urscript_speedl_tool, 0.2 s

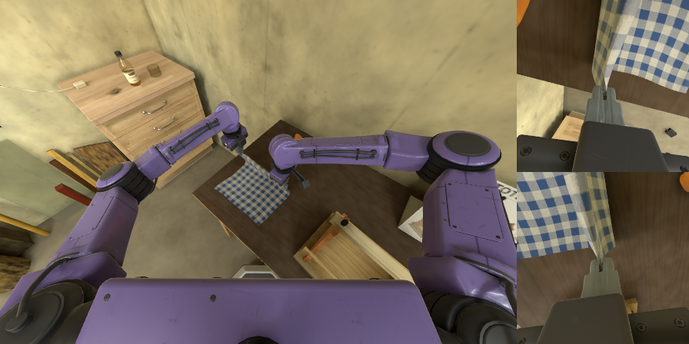R 96 566 337, 11 99 12, 64 -16 75, 2. L -80 565 489, 10 99 13, -64 16 -75, 2. Base. Head 0 56. Camera 710, 0 83 56, 100 0 0

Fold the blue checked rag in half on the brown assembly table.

speedl(in_tool([0.009, -0.169, 0.057, -0.57, -0.02, 0.00]), a=5) # right
rq_move(253) # right
speedl(in_tool([-0.007, 0.169, 0.057, 0.56, 0.00, -0.01]), a=5) # left
rq_move(252) # left
set_base([0.000, 0.000, 0.00])
set_head([0.00, 0.00])
